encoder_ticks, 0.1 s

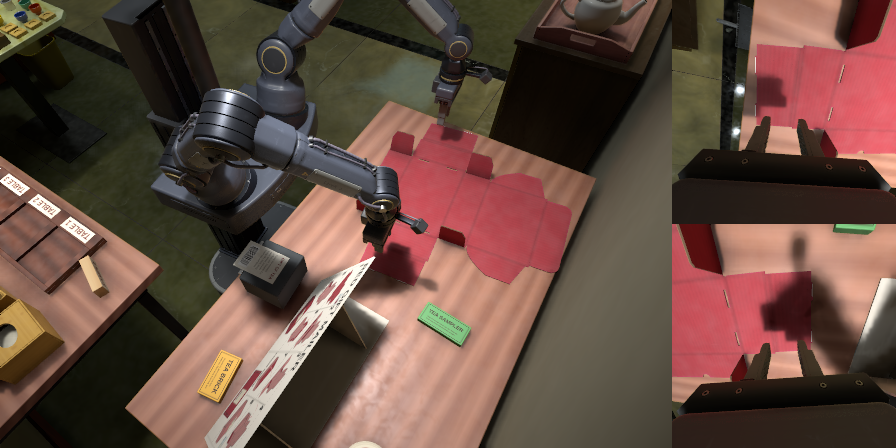R joints -4 43 7 95 -25 47 26, 496 -119 83, 0 11 -99, 1 -99 -11, 38. L joints 12 36 -9 90 -10 50 -12, 491 340 82, 0 -11 -99, 1 -99 11, 38. Torso joints 499. Base. Camera 688 -623 955, -30 47 -83, 89 45 -7
2002,2542,2122,3126,1765,2584,2348,38,2187,2463,1951,3070,1930,2616,1913,38,499,0,0,2048

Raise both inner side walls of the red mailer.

2038,2594,2104,3067,1749,2582,2305,38,2224,2536,1949,2981,1928,2616,1882,38,499,0,0,2048
